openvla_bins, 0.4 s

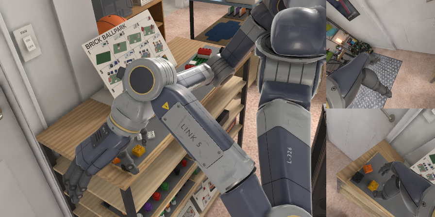R -94 102 1006, 8 79 61, -89 -21 39, 56, tips 15 11 124, 24 83 125, 7 83 125, -10 40 66, -21 39 59. L -113 137 599, 8 79 60, 95 -26 20, 96, tips 15 12 123, 21 -106 124, 4 -106 125, -13 -107 122, -28 -104 102. Base. Camera 755, -9 -79 -60

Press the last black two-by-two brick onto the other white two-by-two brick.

125 133 121 124 85 94 151 128 128 128 128 128 128 128 128 128 128 128 128 128 128 128 128 128 128 128 128 128 255 128 128 128 128 128 128 128 128 128 128 128 128 128 128 128 128 128 128
